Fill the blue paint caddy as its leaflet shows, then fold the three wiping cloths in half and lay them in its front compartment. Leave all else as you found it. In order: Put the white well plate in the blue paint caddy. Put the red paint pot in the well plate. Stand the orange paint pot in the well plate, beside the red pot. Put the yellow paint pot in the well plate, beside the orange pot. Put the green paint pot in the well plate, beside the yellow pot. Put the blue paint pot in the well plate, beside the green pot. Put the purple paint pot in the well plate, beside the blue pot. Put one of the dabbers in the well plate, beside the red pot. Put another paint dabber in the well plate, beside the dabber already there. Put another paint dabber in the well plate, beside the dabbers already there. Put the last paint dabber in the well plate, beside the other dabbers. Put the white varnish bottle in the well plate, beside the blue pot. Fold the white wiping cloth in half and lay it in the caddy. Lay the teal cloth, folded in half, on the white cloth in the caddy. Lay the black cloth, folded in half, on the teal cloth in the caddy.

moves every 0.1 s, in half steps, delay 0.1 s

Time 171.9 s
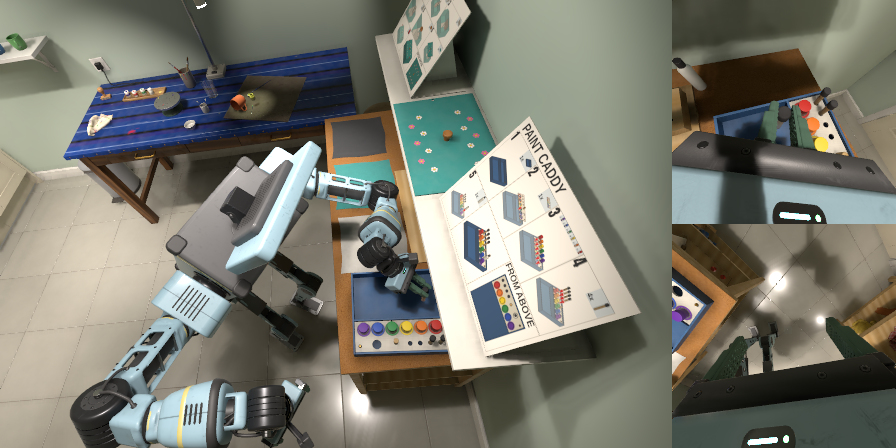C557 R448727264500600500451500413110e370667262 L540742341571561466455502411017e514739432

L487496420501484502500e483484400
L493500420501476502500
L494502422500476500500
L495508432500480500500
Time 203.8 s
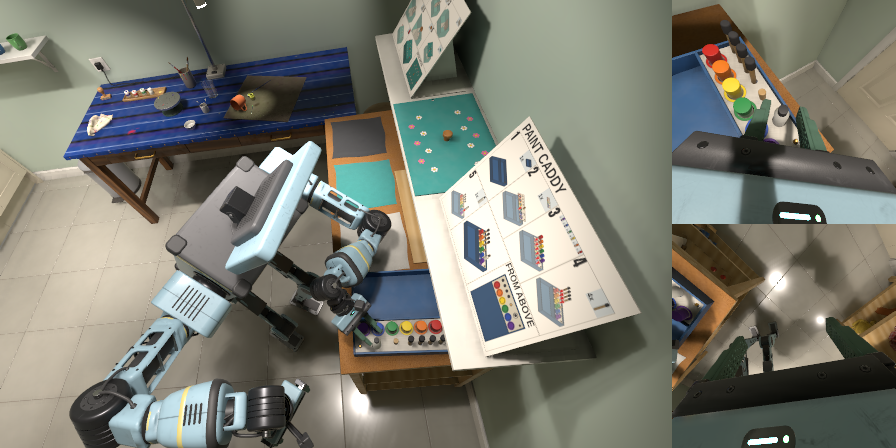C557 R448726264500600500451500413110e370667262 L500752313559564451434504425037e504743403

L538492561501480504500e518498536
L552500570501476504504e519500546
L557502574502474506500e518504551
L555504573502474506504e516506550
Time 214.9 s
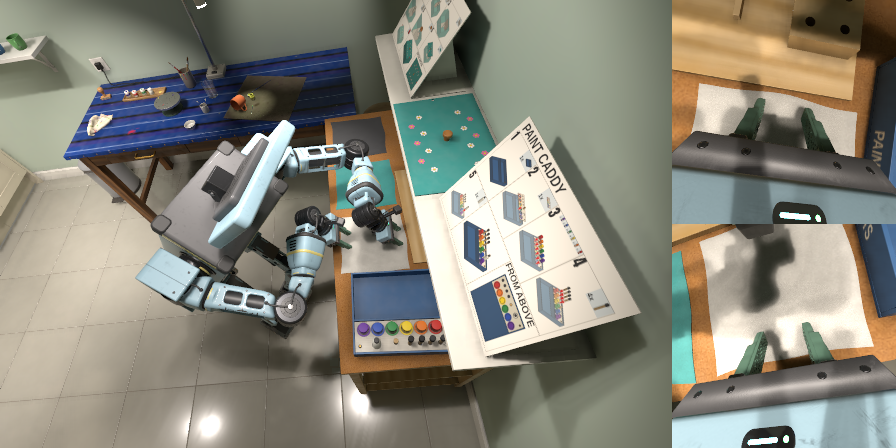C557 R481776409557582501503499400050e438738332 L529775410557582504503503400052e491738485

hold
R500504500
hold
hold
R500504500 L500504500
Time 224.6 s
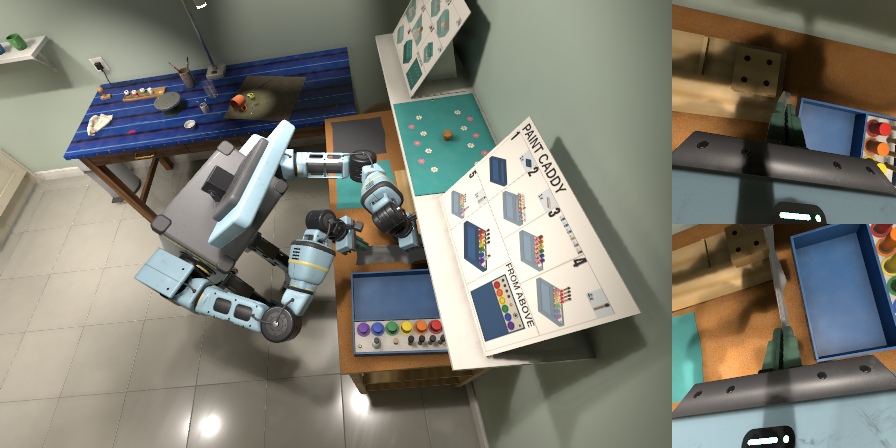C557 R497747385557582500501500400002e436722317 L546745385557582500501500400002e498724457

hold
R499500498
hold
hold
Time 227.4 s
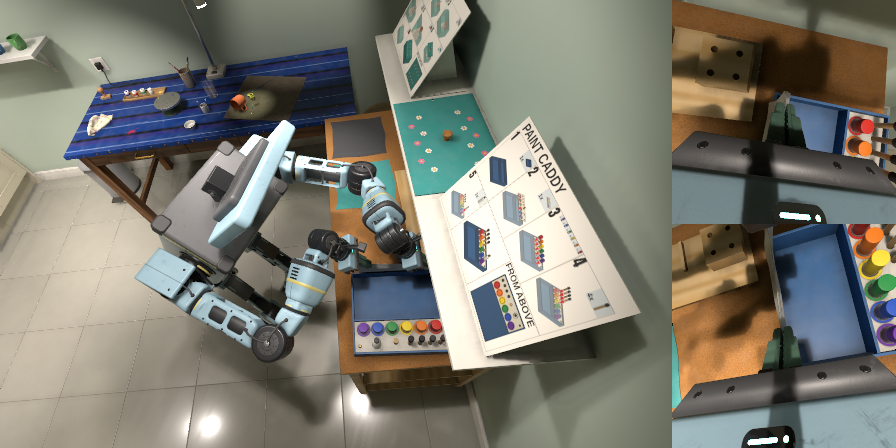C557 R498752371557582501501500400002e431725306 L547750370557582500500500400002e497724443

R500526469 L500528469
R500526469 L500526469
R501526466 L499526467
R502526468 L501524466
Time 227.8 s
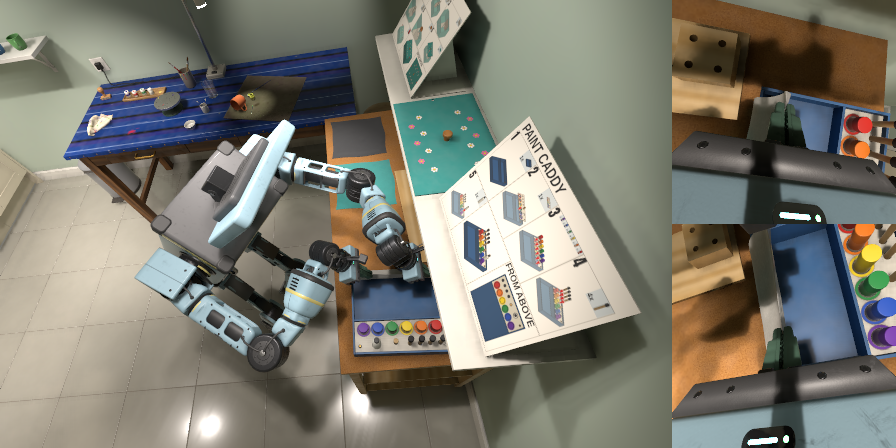C557 R498758364557582501501500400002e427728301 L547756363557582500500500400002e495726436

R500526469 L502526468
R500524469 L500526469
R500524469 L500526469
R499526467 L500524469
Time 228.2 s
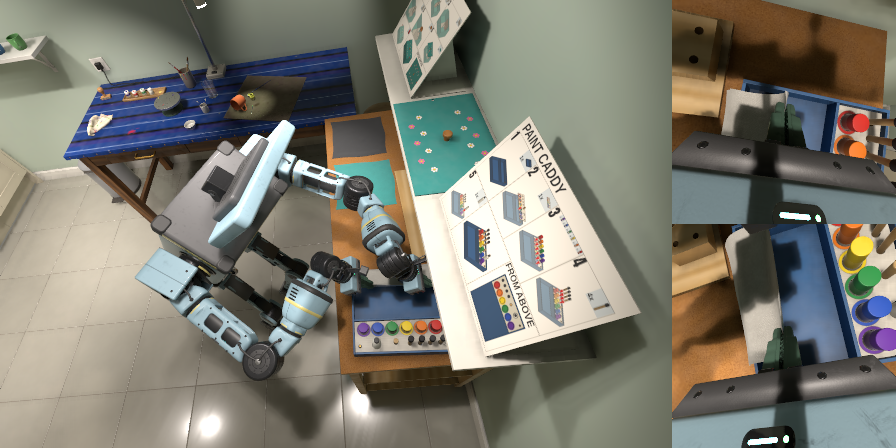C557 R499763357557582501501501400002e423732296 L547761356557582500500500400002e492728429

R500526469 L500526469
R500526469 L500526469
R502528468 L500526469
R502526468e480506481 L500526471
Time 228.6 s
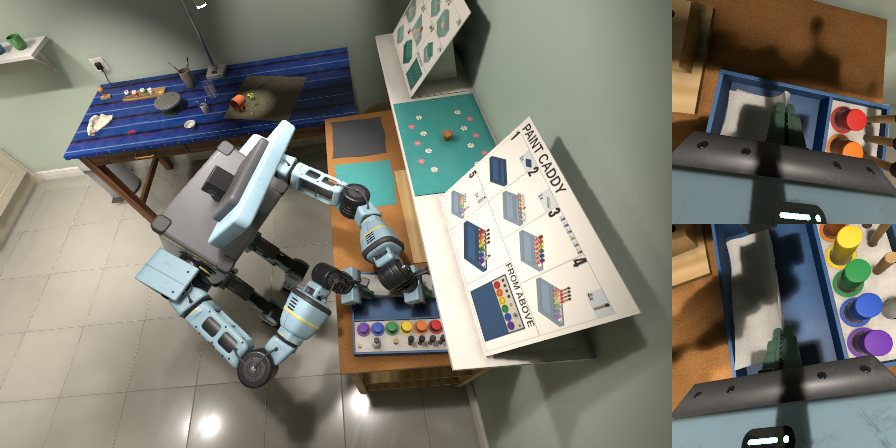C557 R498768351557582501501501400002e419735292 L547766350557582500500500400002e489729422

R501524473 L499524473
R500522477 L500522477
R500518484 L501518481
R500514484 L500514485
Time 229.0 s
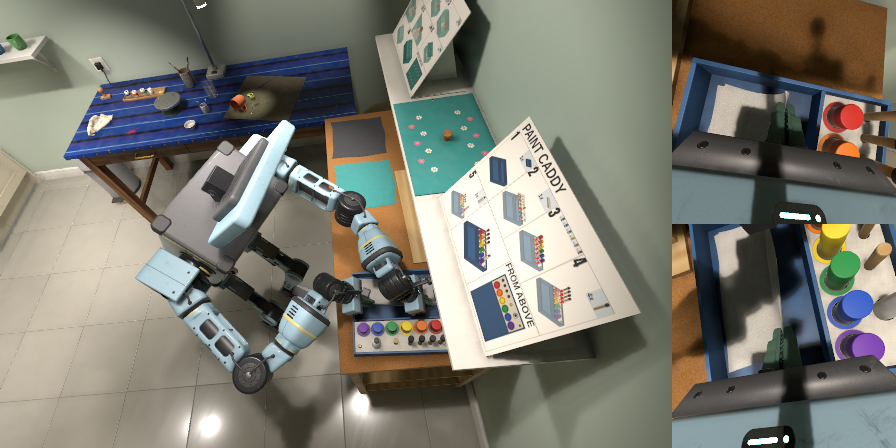C557 R499774345557582501501501400002e415737289 L547772344557582500500500400002e485730415

R501510487 L499510488
R500508492 L500508492
L501504496
hold
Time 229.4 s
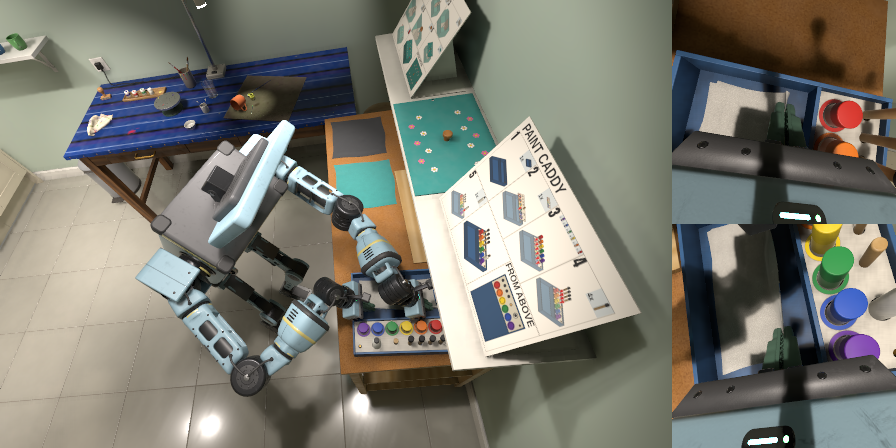C557 R499776343557582501501501400002e414738288 L547774341557582500500500400002e483730411

hold
hold
R499500496500500500514 L499500496500500500514
R500502494 L500500494
R500502492 L500500492
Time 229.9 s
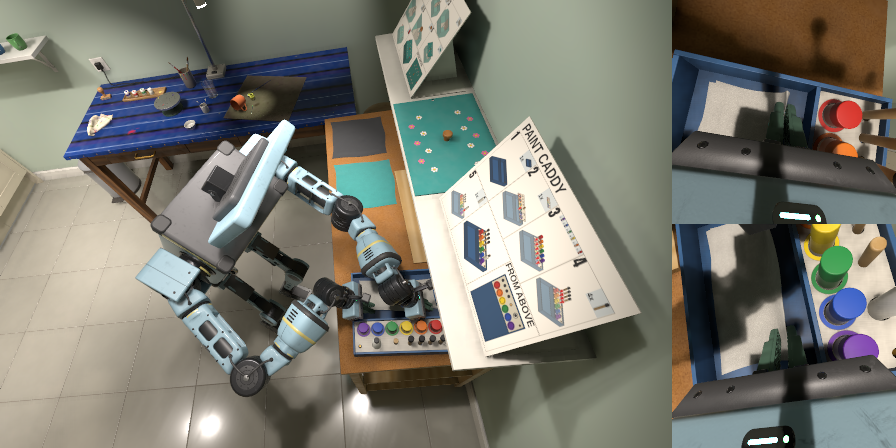C557 R499776342557582501501501400016e413738287 L547774341557582500500500400011e482730411

R500500494 L500500494
L499500496
L499498498
R501492496 L499492496
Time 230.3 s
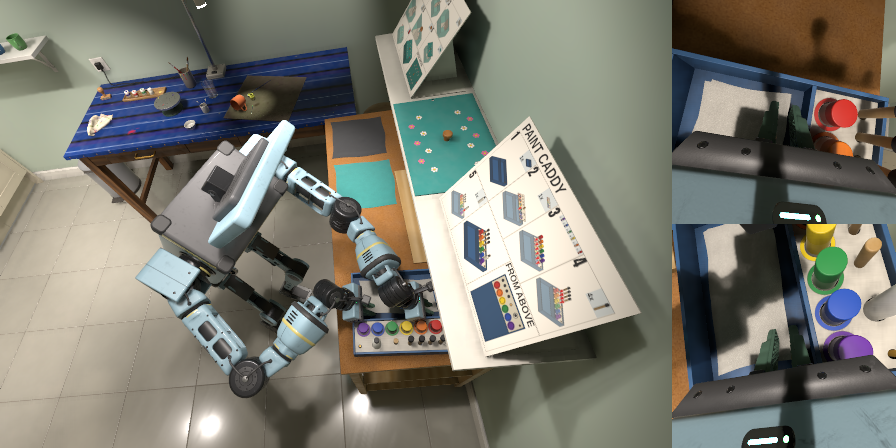C557 R499776341557582501501501400016e413738287 L547774340557582500500500400016e481730409

R500482494500500500503 L500482494498498501503
R498468494 L500468494
R499458498499500498505 L501458498500500500505
R500448506 L500450506500500500500
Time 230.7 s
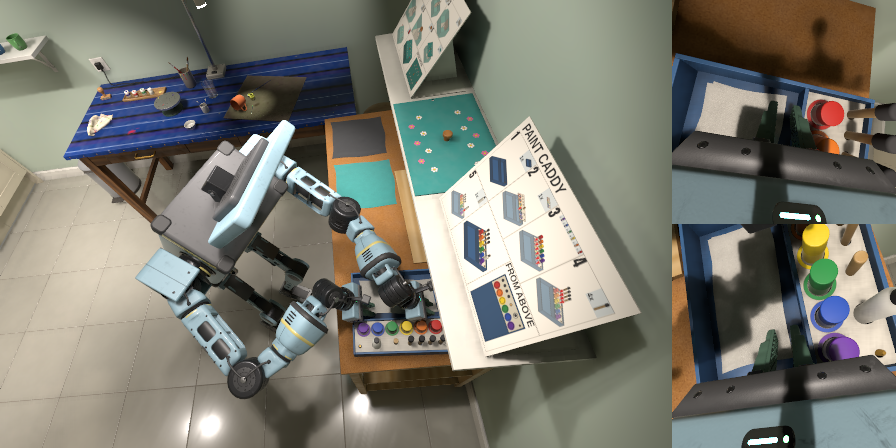C557 R499771340557582501500501400024e413736286 L547769339557582500501499400024e480728408

R496446518500500500504e516466504 L496444518500500500504e524476529
R491458542 L491458542
R484478562500500500504 L484478564500500500504
R482488578 L482490579
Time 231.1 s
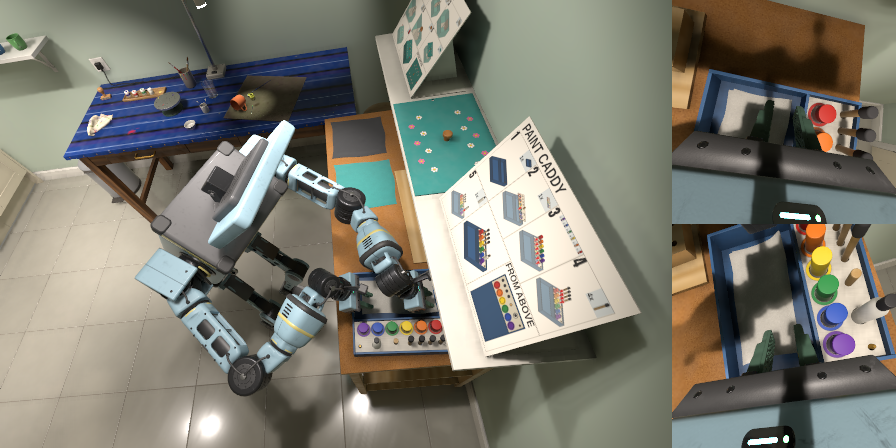C557 R497762346558582501501501400032e416730287 L545760345557582500500499400032e485724414

R479492582500500500504 L479494584500500500504
R476494587 L478496587
R478494587500500500504 L478496587501498502504e524510589
R479496589 L479498589
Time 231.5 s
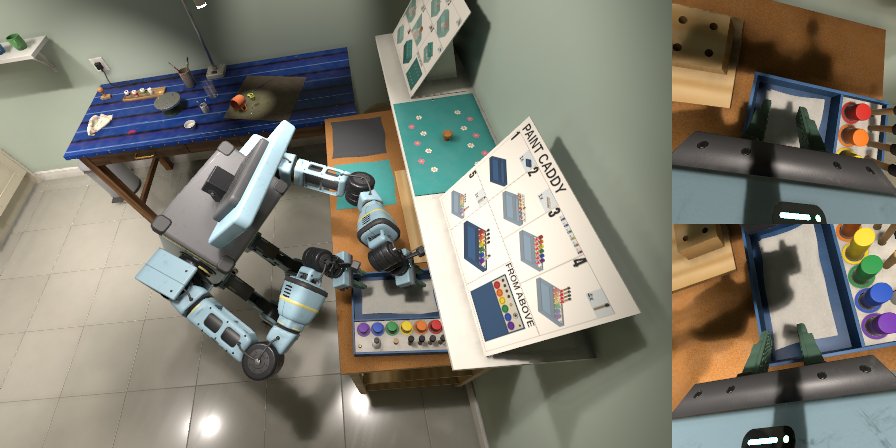C557 R493760364558582501501501400040e424731296 L541758362558582499500499400040e494729435

R478498587500500500503e540490562 L479498589501500502503
R478504585 L479504589
R479508582500498500503 L479512589500498500503
R479514582 L478516587500496500500
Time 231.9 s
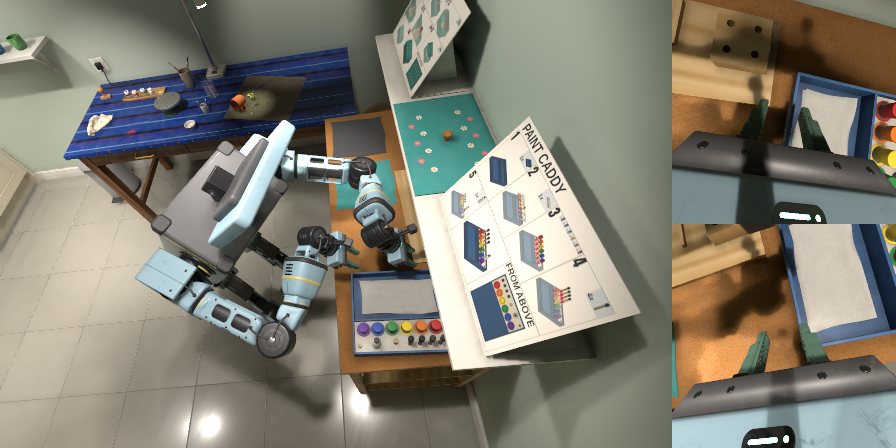C557 R488760382558582501501500400046e432729309 L536758381557582499500499400046e497731454

R481516582501498502500 L480518586
R481516576 L482516579502498501500e490504577
R483514567500498500503 L485514573502498501503e488500570
R486510556 L485512560e487500559
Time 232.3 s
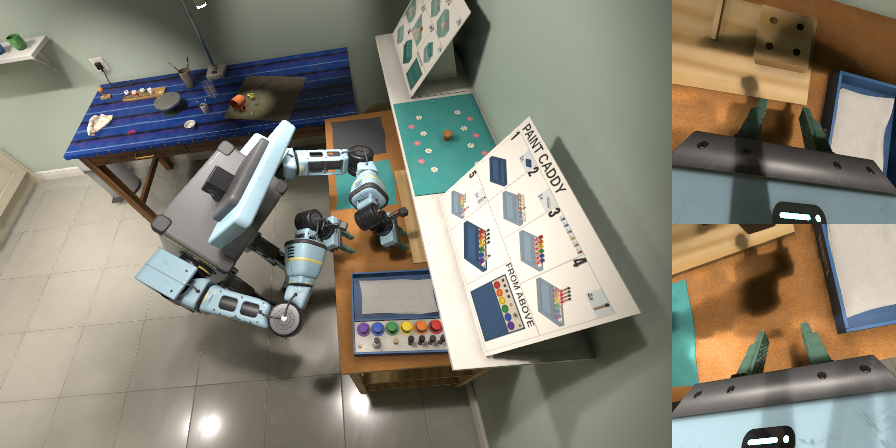C557 R484763399557582501502500400049e437731323 L532761399558582501502499400049e496734472

R487510545500498500500 L488512549501498502500
R491508534 L492508538
R494506524 L495504526500498500500
R496502516 L496502516
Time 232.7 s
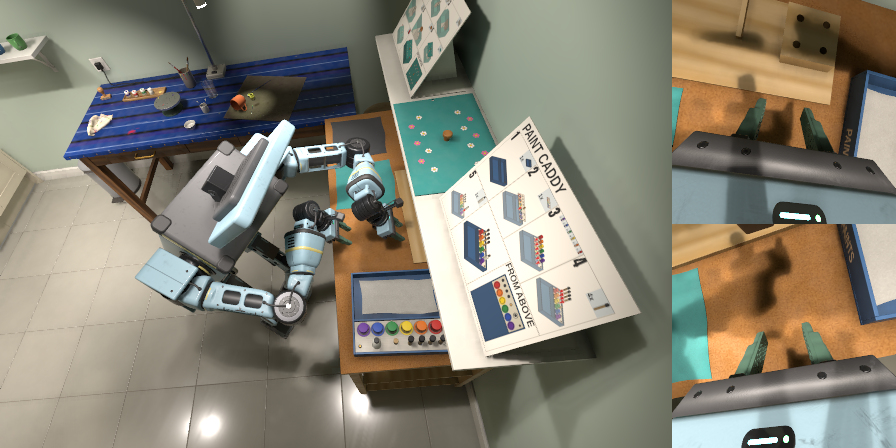C557 R482765408557582502503500400049e439732331 L530763409557582501503499400049e493734483

hold
hold
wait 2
E503500
E520499
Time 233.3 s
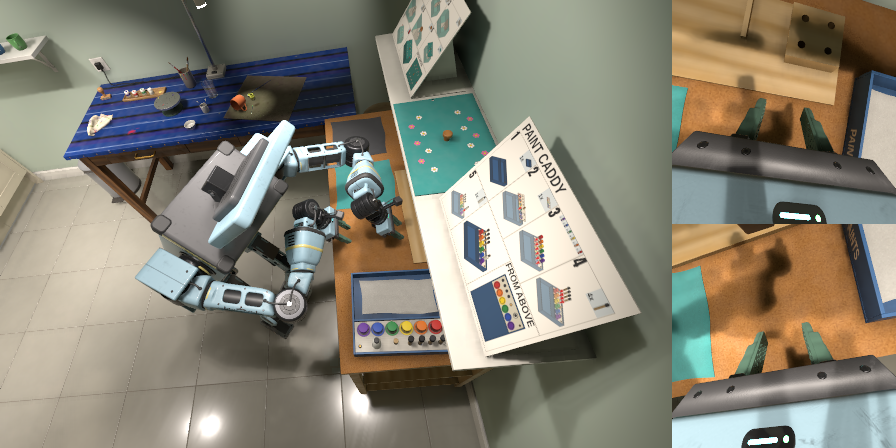C557 R481765409557582502503500400049e439733333 L529763410557582502504499400049e492734485

E548498
E582496
E613495
E635494
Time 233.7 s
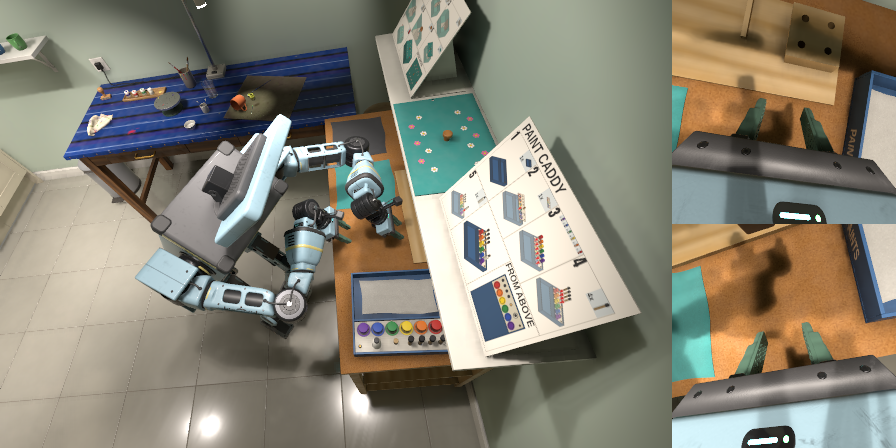C557 R481765409557582502503500400049e439733333 L529763410557582502504499400049e492734485

E646494
E644494
E630494
E605495
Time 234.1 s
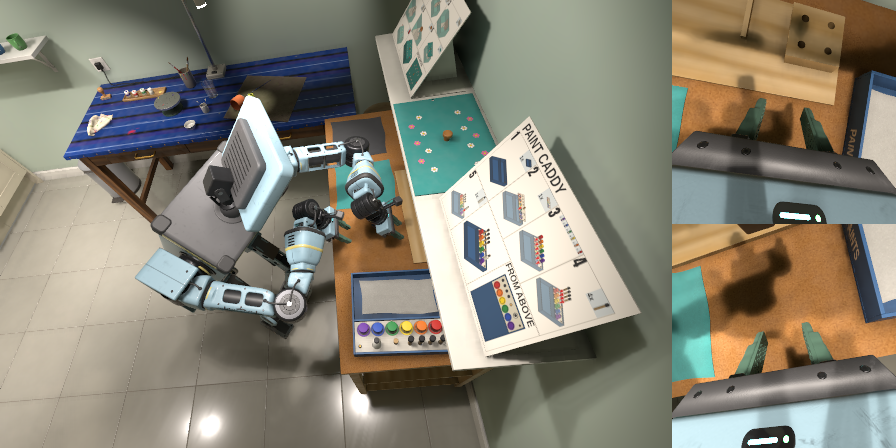C557 R481765409557582502503500400049e439733333 L529763410557582502504499400049e492734485

E571497
hold
hold
hold
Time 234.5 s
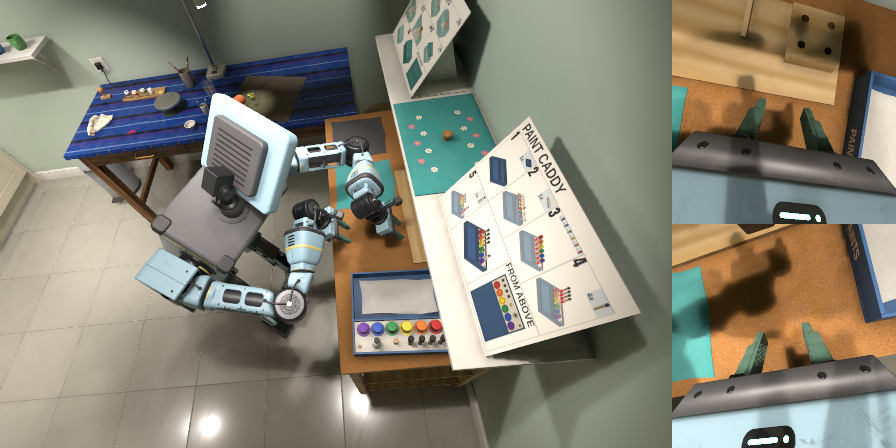C557 R481765409557582502503500400049e439733333 L529763410557582502504499400049e492734485

hold
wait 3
E493500
E471501
E439503
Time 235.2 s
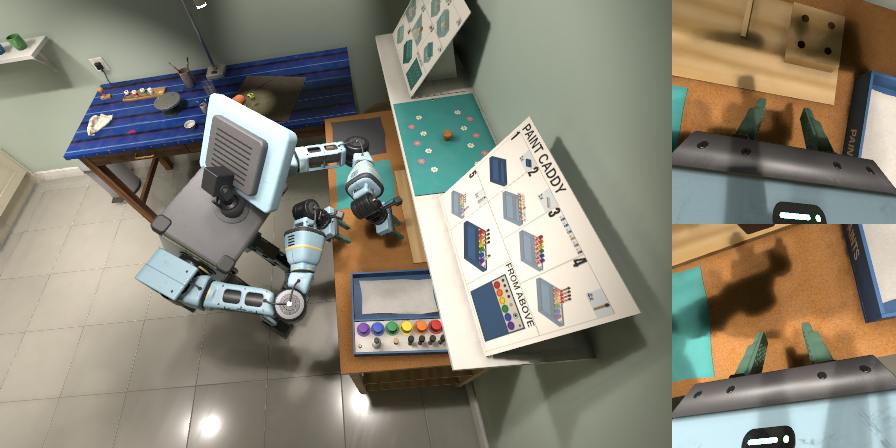C557 R481765409557582502503500400049e439733333 L529763410557582502504499400049e492734485

E405505
E379506
E364507
E363507
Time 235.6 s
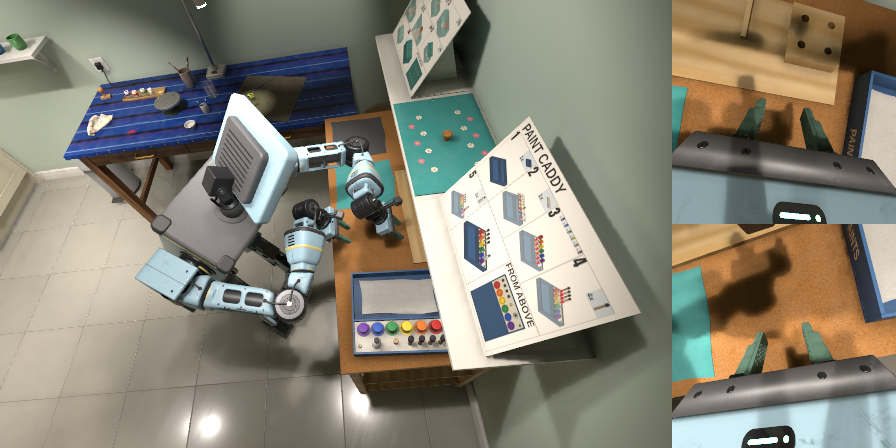C557 R481765409557582502503500400049e439733333 L529763410557582502504499400049e492734485

E376506
E402505
E437503
hold
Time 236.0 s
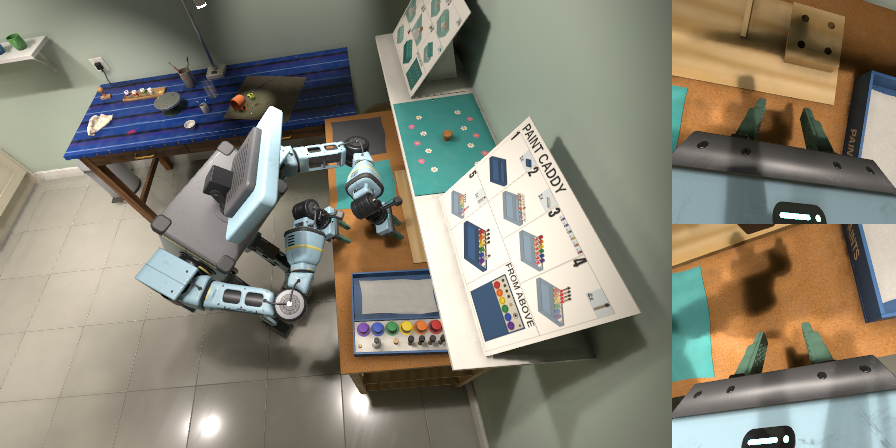C557 R481765409557582502503500400049e439733333 L529763410557582502504499400049e492734485

hold
hold
hold
hold
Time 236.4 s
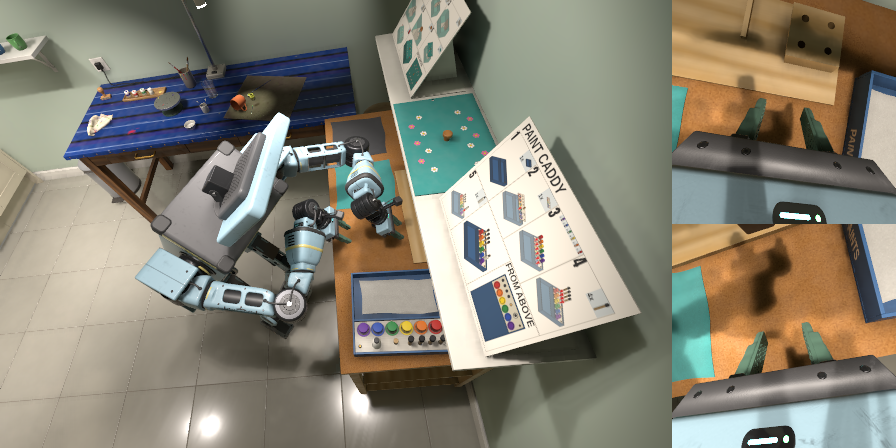C557 R481765409557582502503500400049e439733333 L529763410557582502504499400049e492734485

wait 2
B499502500
B497506500
B494510500
B491515500
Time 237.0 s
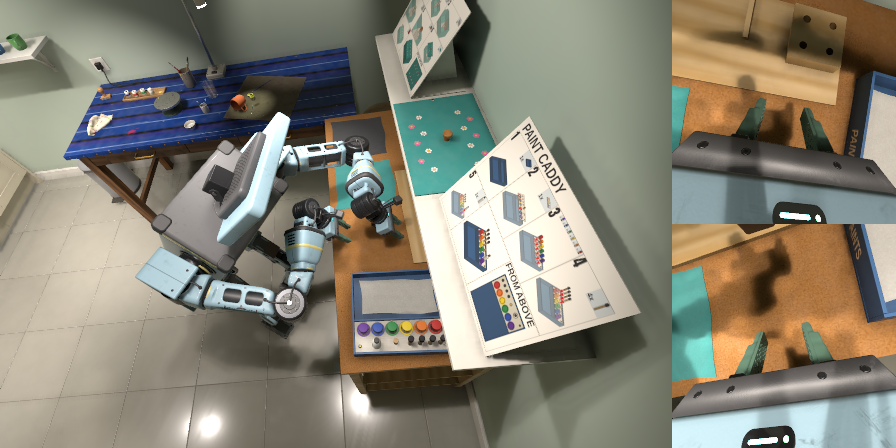C557 R481765411557582502503500400049e439733334 L529763412557582502504500400049e492734486

B487520500
B485524500
B483528500
B481531500
